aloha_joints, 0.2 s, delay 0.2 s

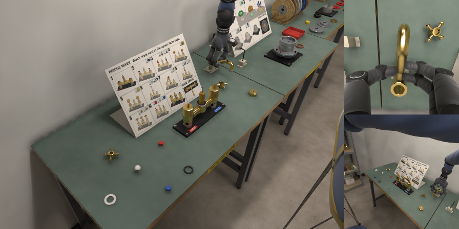R joints 89 69 -119 87 -59 1 34, 677 -680 61, 2 1 -100, 28 96 1, 10, tips 0 -19 158, 15 14 160, -15 13 160. Torso joints 902. Camera 312 507 844, 34 -64 -69, -88 -47 0
[1.551, 1.206, -2.070, 1.512, -1.033, 0.016, 0.596, 0.07, 0.000, -0.019, 0.158, 0.015, 0.014, 0.160, -0.015, 0.013, 0.160, 0.902]

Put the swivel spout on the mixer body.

[1.640, 1.232, -2.059, 1.662, -1.137, -0.020, 0.694, 0.00, 0.000, -0.004, 0.149, 0.015, 0.000, 0.153, -0.015, 0.000, 0.152, 0.900]
